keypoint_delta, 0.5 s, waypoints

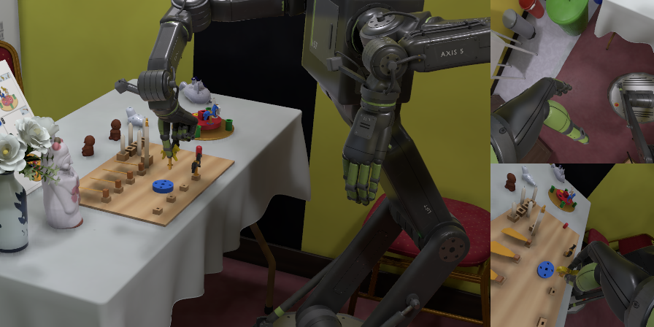R -130 773 1787, 0 100 0, 44 0 90, 1, tips 15 35 124, 17 56 125, 7 45 63, -10 43 56, -22 42 51. L 262 607 1356, 38 82 42, 54 -57 62, 96, tips 15 12 123, 21 -106 124, 4 -106 125, -13 -107 122, -28 -104 102. Base. Camera 1635, 2 41 91, 100 -6 0

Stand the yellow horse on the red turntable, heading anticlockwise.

R487487585501499510506499496t501512496i502488495m500500500r500500500l501499500 L500500501500500499500499499 B500500500
